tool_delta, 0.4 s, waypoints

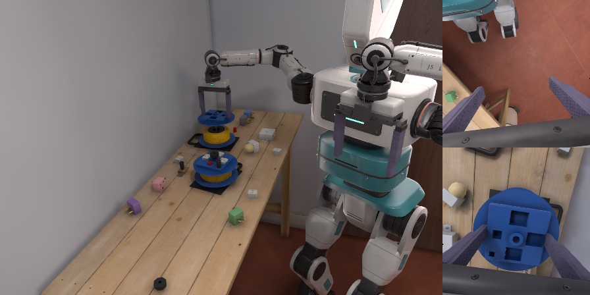R -67 654 1550, 0 100 0, -94 0 35, 112. L 316 470 773, 0 100 0, 65 0 -76, 128. Base. Camera 794, -3 47 88, 100 7 0

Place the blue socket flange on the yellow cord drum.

R512500510500500500490 L500500500 B500500500
